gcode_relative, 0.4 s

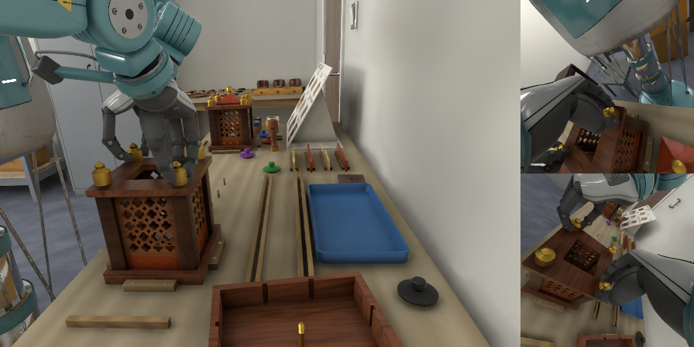R 429 -53 999, 0 -1 -100, 22 98 -1, 17, tips 16 32 124, 24 64 125, 6 64 125. L 318 62 996, 0 0 -100, 67 74 0, 17, tips 16 -31 124, 24 -63 125, 6 -63 125. Base. Camera 590 -494 1153, -9 94 -34, 100 8 -5

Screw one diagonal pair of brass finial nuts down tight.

T1 G91 G1 X0.6 Y0.0 Z0.9 A0.3 B-0.5 C-37.9 S1.8
T2 G91 G1 X0.3 Y0.0 Z0.1 A-0.4 B-0.3 C-38.1 S2.0
